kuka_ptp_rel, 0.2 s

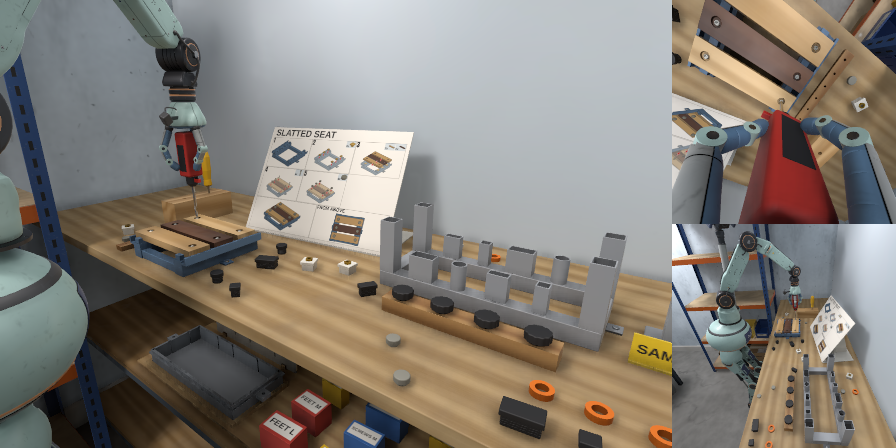R joints -22 24 102 -1 49 -70, 448 186 193, -1 2 -100, -3 100 2, 42, tips 0 -27 145, 25 15 146, -26 16 146. Torso joints 307. Base. Camera -114 -726 354, 74 60 -30, 62 -78 -2

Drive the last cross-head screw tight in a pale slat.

GRIP(27.7)
